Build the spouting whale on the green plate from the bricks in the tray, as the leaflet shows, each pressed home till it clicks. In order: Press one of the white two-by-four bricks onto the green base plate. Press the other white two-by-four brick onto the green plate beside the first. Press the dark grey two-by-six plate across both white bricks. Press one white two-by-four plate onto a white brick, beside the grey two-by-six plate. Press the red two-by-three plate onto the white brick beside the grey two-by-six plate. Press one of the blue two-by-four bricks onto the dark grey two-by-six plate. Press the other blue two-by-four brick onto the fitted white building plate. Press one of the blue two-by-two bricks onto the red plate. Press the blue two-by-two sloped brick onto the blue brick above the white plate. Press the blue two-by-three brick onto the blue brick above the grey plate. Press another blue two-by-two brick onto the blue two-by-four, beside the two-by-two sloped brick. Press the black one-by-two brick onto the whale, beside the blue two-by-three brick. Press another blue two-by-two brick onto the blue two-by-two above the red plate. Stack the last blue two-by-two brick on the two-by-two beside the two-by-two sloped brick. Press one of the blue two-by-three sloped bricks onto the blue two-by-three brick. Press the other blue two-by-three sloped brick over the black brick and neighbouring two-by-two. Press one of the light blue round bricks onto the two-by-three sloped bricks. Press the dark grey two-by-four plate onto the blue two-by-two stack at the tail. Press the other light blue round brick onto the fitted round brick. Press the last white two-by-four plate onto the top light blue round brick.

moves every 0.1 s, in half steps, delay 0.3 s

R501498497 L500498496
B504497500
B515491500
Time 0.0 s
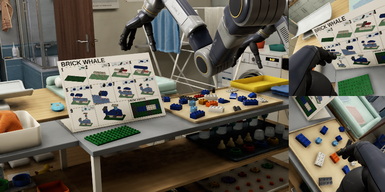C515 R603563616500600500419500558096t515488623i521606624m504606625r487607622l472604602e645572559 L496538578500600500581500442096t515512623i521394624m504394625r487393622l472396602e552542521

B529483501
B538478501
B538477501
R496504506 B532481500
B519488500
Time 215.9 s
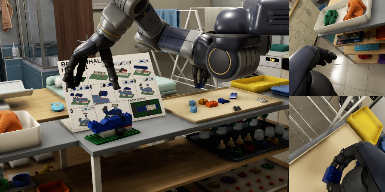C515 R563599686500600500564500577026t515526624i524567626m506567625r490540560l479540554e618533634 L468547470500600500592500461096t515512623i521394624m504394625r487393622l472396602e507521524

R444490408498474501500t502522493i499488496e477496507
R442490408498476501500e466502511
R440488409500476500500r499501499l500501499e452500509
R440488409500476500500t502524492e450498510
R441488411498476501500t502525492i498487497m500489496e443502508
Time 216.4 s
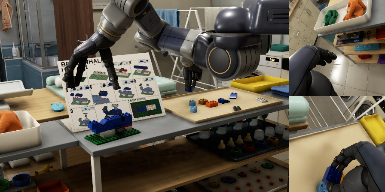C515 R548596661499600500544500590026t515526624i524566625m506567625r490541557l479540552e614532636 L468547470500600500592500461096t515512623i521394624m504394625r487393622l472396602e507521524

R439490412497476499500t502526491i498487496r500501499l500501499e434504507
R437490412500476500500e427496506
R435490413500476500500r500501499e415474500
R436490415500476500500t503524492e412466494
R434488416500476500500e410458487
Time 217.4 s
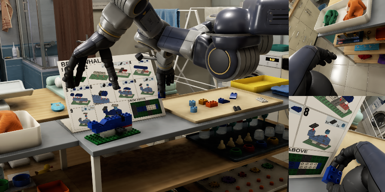C515 R512591615500600500500500600026t515526624i524566625m506567625r490543556l478542551e573524634 L468547470500600500592500461096t515512623i521394624m504394625r487393622l472396602e507521524

R428488422501476502500e424504458
R428488422499476503500e429504454
R426492423498476501500e432502449
R427494425500474500500e434504444
R425496426501474502500e440502441
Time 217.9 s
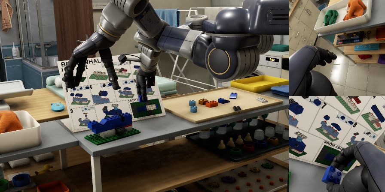C515 R492588594500600500477500597026t515526624i524566625m506567625r490543556l478542551e551524623 L468547470500600500592500461096t515512623i521394624m504394625r487393622l472396602e507521524

R423496426499476503500e446502441
R424494428498476501500
R425494430500476500500
R423498433501476502500
R427502437501476502500
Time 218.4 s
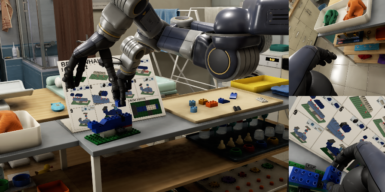C515 R469587572501600500453501588026t515526624i524566625m506567625r490543556l478542551e535525607 L468547469500600500592500461096t515512623i521394624m504394625r487393622l472396602e507521524

R440510448499480503500
R456514461499486503500
R476510481
R494502496
hold
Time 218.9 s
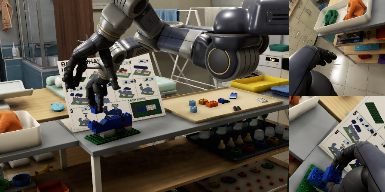C515 R452589558500600500439500579026t515526624i524566625m506567625r490543556l478542551e526529592 L468547469500600500592500461096t515512623i521394624m504394625r487393622l472396602e507521524

hold
hold
hold
R503500501
R505500502
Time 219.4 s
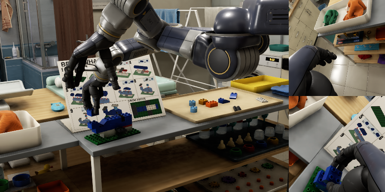C515 R452590558500600500439500579026t515526624i524566625m506567625r490543556l478542551e525530591 L468547469500600500592500461096t515512623i521394624m504394625r487393622l472396602e507521524

hold
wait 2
R500514500500502500500
R498528501500506500500
R498526501
R500516500
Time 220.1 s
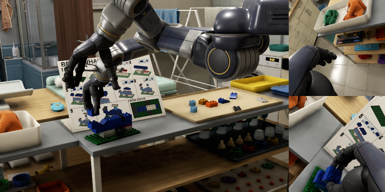C515 R452590558500600500439500579026t515526624i524566625m506567625r490543556l478542551e525531591 L468547469500600500592500461096t515512623i521394624m504394625r487393622l472396602e507521524

R502512499
R502508499
hold
hold
hold
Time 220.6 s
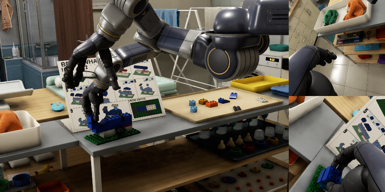C515 R451596558500600500441500581026t515526624i524566625m506567625r490543556l478542551e525534590 L468547469500600500592500461096t515512623i521394624m504394625r487393622l472396602e507521524

R504500500t504531488i498484495m499486494
R505500502t504533487i498483494m499485493
R503502501
R503504501t504533487
R502510499
R503518501
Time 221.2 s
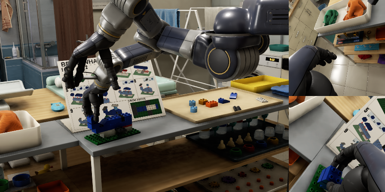C515 R451596558500600500441500581025t515526624i524566625m506567625r490543556l478542551e525534590 L468547469500600500592500461096t515512623i521394624m504394625r487393622l472396602e507521524

R504518500498500501500
R503512501
R503504501
R503500501e496492495
R502498499e499492496
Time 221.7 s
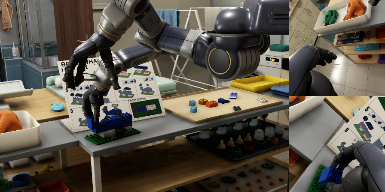C515 R451598558499600499441500581025t515526624i524566625m506567624r490543556l478542551e525535590 L468547469500600500592500461096t515512623i521394624m504394625r487393622l472396602e507521524

hold
hold
hold
R504506500499500503500
R505512502496500506500
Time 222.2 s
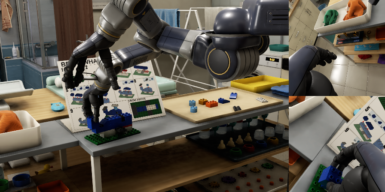C515 R451597558499600499441500581025t515526624i524566625m506567624r490543556l478542551e525534590 L468547469500600500592500461096t515512623i521394624m504394625r487393622l472396602e507521524

R505512502
hold
R504506500500500500500
R504500500i497483494m500486495
R503500501
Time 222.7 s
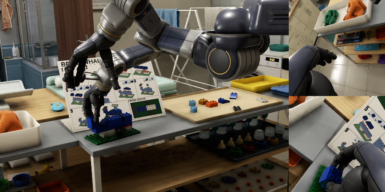C515 R451598558496600497441500580025t516526624i524566625m506567624r490543556l478542551e526534592 L468547469500600500592500461096t515512623i521394624m504394625r487393622l472396602e507521524

hold
R504500500
hold
Rt502526491i498486496m499489496
Rt501509498i499495499m500496499
R503502501t500499500i500501500m500501500
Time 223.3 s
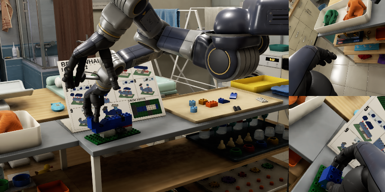C515 R451597558496600497441500580026t515526624i523567625m507567625r490543556l478542551e526534592 L468547469500600500592500461096t515512623i521394624m504394625r487393622l472396602e507521524

R503500501t500498500i500502500m500502500
Rt500497500i500503500m500503500
R503496501t500497500i500504500m500504500
R502490499t500495500i500505500m500505500r500500503l500499503
R502470499t500497500i500503500m500502500r500499503
R501454497r500498507l501498506
R502464499r500499503l500499503
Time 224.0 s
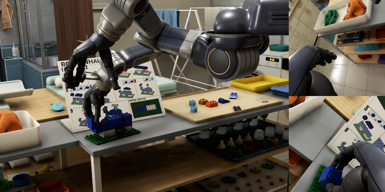C515 R451597559496600497441500581036t515521624i523572625m507572625r490543556l478541551e526534592 L468547469500600500592500461096t515512623i521394624m504394625r487393622l472396602e507521524

R502488499t500501500r500500502
Rr500500502l500500502
hold
hold
Rm500501501r500500502l501500502e500520500 Le500502500
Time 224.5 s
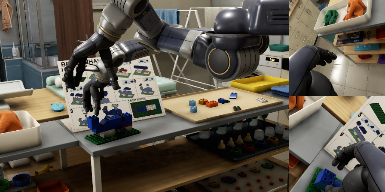C515 R451591558496600497441500581038t515520624i523573625m507573625r490541562l478540556e526531592 L468547469500600500592500461096t515512623i521394624m504394625r487393622l472396602e507521524

Rr500500502e503546503
Re501558497
Rr500499501e505560496
Re505562490
Re505558485
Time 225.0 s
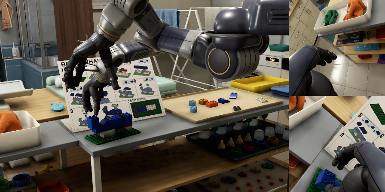C515 R451590558496600497441500580038t515521624i523573625m507574626r490541565l479539559e526539593 L468547469500600500592500461096t515512623i521394624m504394625r487393622l472396602e507521524

Re506556481
Re507554478
hold
Re501514491
hold
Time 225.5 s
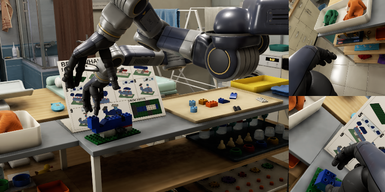C515 R451590558496600497441500581038t515521624i523573625m507574626r490540566l479539559e528554589 L468547469500600500592500461096t515512623i521394624m504394625r487393622l472396602e507521524

hold
hold
R522484518500498500500
R543472535500496500500
R563474553500494500500
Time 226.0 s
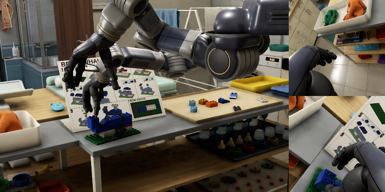C515 R451591558496600497441500581038t515521624i523573625m507574626r490540566l479539559e528556588 L468547469500600500592500461096t515512623i521394624m504394625r487393622l472396602e507521524

R575482564500492500500
R581494568500492500500e560524576
R582502570501492497500e568524573
R582508570501492497500e577528567
R584508569501492497500e584528560
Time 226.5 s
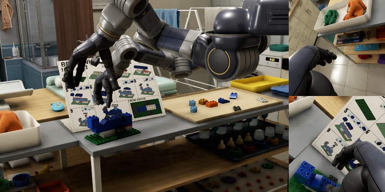C515 R465585571496600497437499577038t515521624i523573625m507574626r490540566l479539559e540561605 L468547469500600500592500461096t515512623i521394624m504394625r487393622l472396602e507521524

R584508569501492497500e591528554
R582508570499492498500e597526547
R581508568500492500500e604524538
R581508568502492499500e609522530
R582508570501492497500e612522520
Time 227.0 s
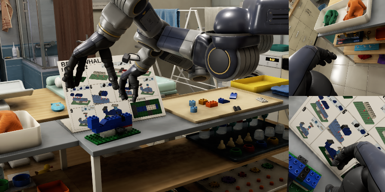C515 R488588590497600498431500572038t515521624i523573625m507574626r490540566l479539559e564569621 L468547470500600500592500461096t515512623i521394624m504394625r487393622l472396602e507521524

R582508570499492498500e617520510
R582508570500494500500e621518497
R582508570502494499500e618516486
R581508568502492499500e614514474
R581508568499492498500e611510467
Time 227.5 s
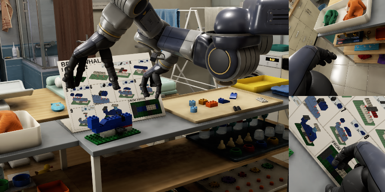C515 R510590609497600498426500567038t515521624i523573625m507574626r490540566l479539559e596575625 L468547470500600500592500461096t515512623i521394624m504394625r487393622l472396602e507521524

R582506570499492498500
R584506569502492499500
R584508569502492499500
R582508570502494499500e570498452
R582506570502494499500e546510453
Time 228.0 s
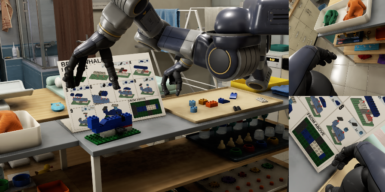C515 R532592628498600498421500561038t515521624i523573625m507574626r490540566l479539559e626578614 L468547470500600500592500461096t515512623i521394624m504394625r487393622l472396602e507521524

R582506570502492499500e499550445
R581508568502490499500e466566449
R580510566501490497500e467546468
R582508565501492497500e481520488
R583508567502492499500e483508500
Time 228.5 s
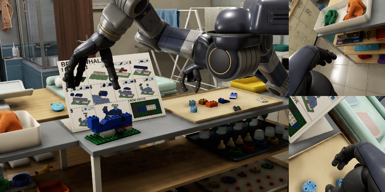C515 R554595647498600499417499555038t515521624i523573625m507574626r490540566l479539559e632587600 L468547470500600500592500461096t515512623i521394624m504394625r487393622l472396602e507521524

R583508567502492499500e478506510
R581506568501492497500e474500522
R581506568501492497500e475492531
R581506568502492499500e481484535
R580508566502492499500e500472539
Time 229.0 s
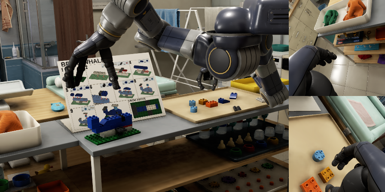C515 R579598668499600499412500548038t515521624i523573625m507574626r490540566l479539559e626590600 L468547470500600500592500461096t515512623i521394624m504394625r487393622l472396602e507521524

R580506566502492499500
R580506566504492499500
R574508562504494499500
R562514552502494499500
R546516538
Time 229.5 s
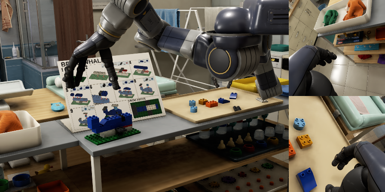C515 R601600687499600499409499541038t515521624i523573625m507574626r490540566l479539559e627581611 L468547470500600500592500461096t515512623i521394624m504394625r487393622l472396602e507521524

R526510518501498497500
R510502505
hold
hold
hold
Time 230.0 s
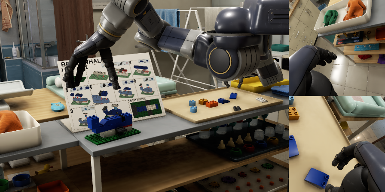C515 R611603696500600500407500538038t515521624i523573625m507574626r490540566l479539559e629573617 L468547470500600500592500461096t515512623i521394624m504394625r487393622l472396602e507521524

hold
R500498496
R500498494
hold
hold
hold
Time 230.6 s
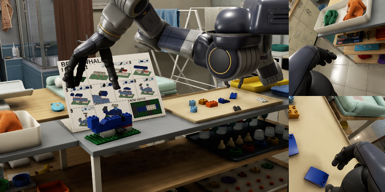C515 R611603695500600500408500538038t515521624i523573625m507574626r490540566l479539559e629573616 L468547470500600500592500461096t515512623i521394624m504394625r487393622l472396602e507521524

R496520484
R494540472
R496546478
R498540490
R501528497
R501514497
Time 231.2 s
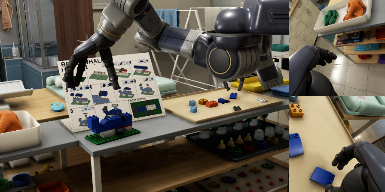C515 R610609692500600500408500538038t515521624i523573625m507574626r490540566l479539559e628579612 L468547470500600500592500461096t515512623i521394624m504394625r487393622l472396602e507521524

R501504497
hold
hold
Rt500504500i500496500m500495500
R501498497500498500500i500495500m500494500
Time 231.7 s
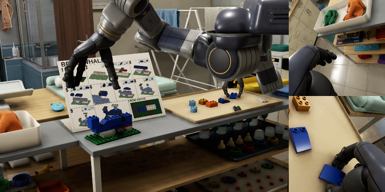C515 R610615692500600500408500538038t515521624i523573625m507574626r490540566l479539559e627580611 L468547470500600500592500461096t515512623i521394624m504394625r487393622l472396602e507521524

R501496497t499504500m500494500
R499488498500502500500t499504500i500495500m500494499
R501464497t500499500i500495500m500499499e510488505
R501440497t501512498i500495499m499494498r500500499
R501432497501500502500t503526492i499490497m499489496r500500497l500500497
R501442497t504536486i498486495m499484494
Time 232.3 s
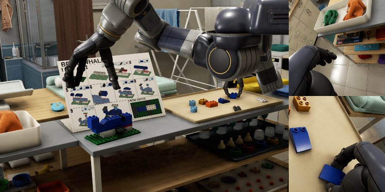C515 R610613692500600500408500538029t515524625i524568626m507568626r490540566l479539559e628579612 L468547470500600500592500461096t515512623i521394624m504394625r487393622l472396602e507521524

R502464499t504533487i498485495r500500497l501500497
Rt503532488i498483495m499482493r500500497l501501498
R501498497t503530489l501501498
Rt502529490i498484495m499484494r500500497l500500498
Rt502524492i498487496m500487495l500500498 B500499499
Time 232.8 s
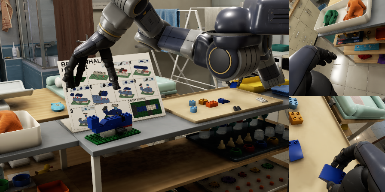C515 R610600692500600500408500538025t516527624i524567625m506567625r490540562l479540556e630575614 L468547470500600500592500461096t515512623i521394624m504394625r487393622l472396602e507521524

Rt502521494i498489497m500488496r500501497l500500498 B496493489
Rt501519494i499490497m500490496l500501498 B490483472
Rt501518495i499491498m499490497l500501498 B484473455
Rt501517496m499491497r500501499 B480467445
Rt501519494i499490497m499490496l500501499 B479467445
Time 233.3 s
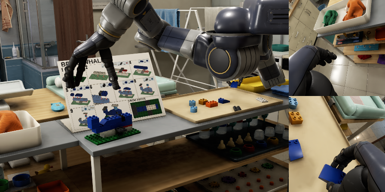C515 R615599692500600500409500540026t516526624i523567625m507567626r490540558l479540553e637575615 L468548473501600500591499459096t515512623i521394624m504394625r487393622l472396602e511521529

Rt501521494m500489496r499501499 B483472454
Rr499501499 B490482470
Rt502524493i498489497m500488496
Rt502525492r500501499
hold
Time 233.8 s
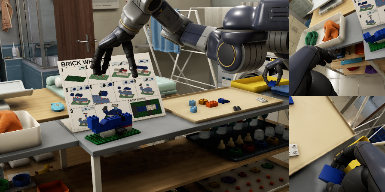C515 R669601696499600500418499557026t515525624i524566625m507566625r490542556l478542551e670575615 L483546510499600499581500442096t515512623i521394624m504394625r487393622l472396602e531521553

hold
Rt502524492r500501500
hold
hold
Rt502523493
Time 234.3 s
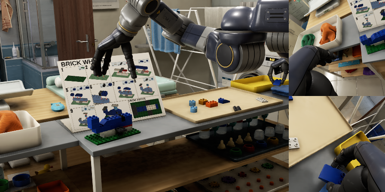C515 R667600695500600500418500557026t515526624i523567625m507567626r490543556l478542551e670575615 L481547508500600500581500442096t515512623i521394624m504394625r487393622l472396602e531521553

hold
hold
R474498488t501522494
R445496480500502500500
R420494470500504500500t501521494i499489497m499489496
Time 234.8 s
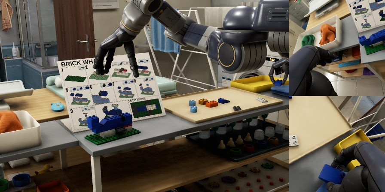C515 R667600695500600500418500557026t516526624i523567625m507567626r490543556l478542551e670575615 L481547508500600500581500442096t515512623i521394624m504394625r487393622l472396602e531521553

R405492463500504500500i499490497
R400492461t501521494
R400492461500504500500
R401494458e469532480
R401494458499504503500e471528481
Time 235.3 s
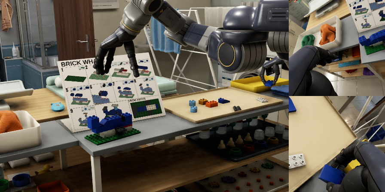C515 R648599689500600500419500559026t515525624i523567625m506566626r490543556l478542551e662586610 L481547509500600500581500442096t515512623i521394624m504394625r487393622l472396602e531521553

R403492457499504503500
R402492456500504500500
R403494453500504500500
R403494453500504500500
R405492450
